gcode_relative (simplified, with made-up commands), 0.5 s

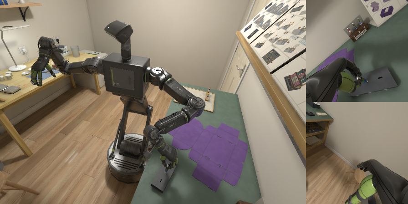R 257 -441 341, 0 0 -100, 100 0 0, 96, tips 15 -12 123, 21 106 124, 4 106 125, -13 107 122, -28 104 102. L 456 394 96, 1 0 -100, -6 -100 0, 7, tips 16 -37 123, 24 -58 125, 6 -59 124, -9 -40 62, -21 -39 56. Base. Camera 904 384 835, -78 -16 -60, -25 97 6

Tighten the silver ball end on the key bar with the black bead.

T1 G91 G1 X-1.2 Y0.4 Z0.4
T2 G91 G1 X-1.9 Y-0.7 Z-0.9 A-0.1 B0.5 C-60.0 S0.0
T2 M100 (thumb) 0.6 -5.9 -2.0
T2 M100 (index) -0.9 3.1 -0.8
T2 M100 (middle) -0.7 2.9 -0.5
T2 M100 (ring) -0.8 -0.9 -3.2
T2 M100 (little) -0.8 -0.6 -2.7
